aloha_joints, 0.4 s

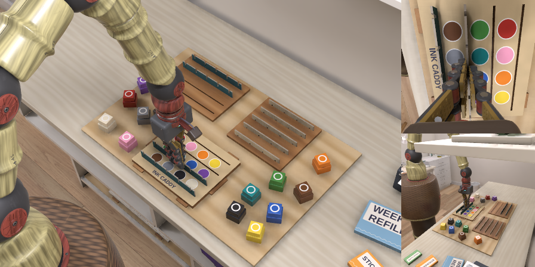R joints 26 19 41 102 0 18 -84, 447 -199 869, 1 0 -100, 84 -53 1, 2. Torso joints 309. Base. Camera -449 -526 2109, 61 18 -77, 20 -98 -7
[0.448, 0.334, 0.707, 1.783, 0.007, 0.306, -1.460, 0.02, 0.309, 0.000, 0.000, 0.000]

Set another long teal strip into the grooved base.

[0.446, 0.334, 0.707, 1.783, -0.007, 0.306, -1.446, 0.08, 0.309, 0.000, 0.000, 0.000]
